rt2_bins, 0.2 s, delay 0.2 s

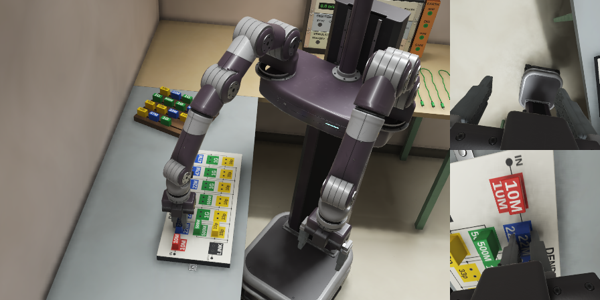R 520 -204 46, -1 1 -100, 52 -86 -1, 18. L 503 242 252, 0 0 -100, 0 -100 0, 94. Base. Camera 1270 464 1270, -61 -42 -67, -60 80 4

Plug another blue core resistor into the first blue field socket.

0 128 128 128 128 128 128 152 128 128 128 128 128 128 0 128 128 128
